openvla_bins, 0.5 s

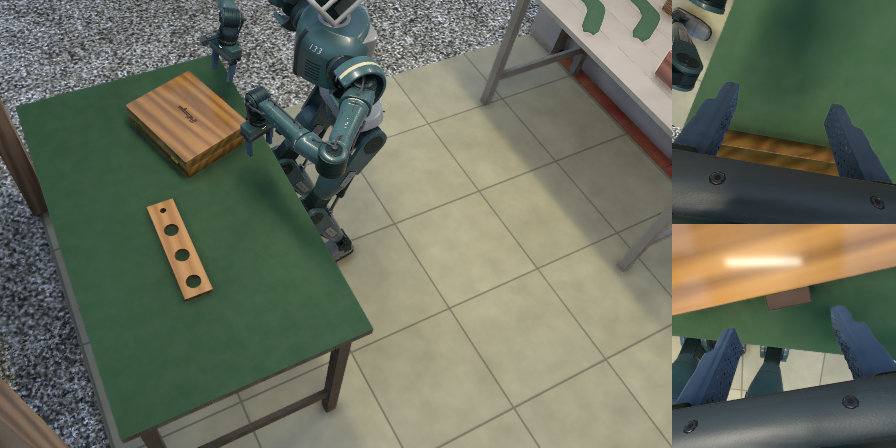R -393 -523 2208, -25 68 69, -70 -61 35, 72. L -244 -248 2040, -8 56 83, -71 55 -44, 70. Base. Camera 1748, 8 -56 -83

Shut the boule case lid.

done
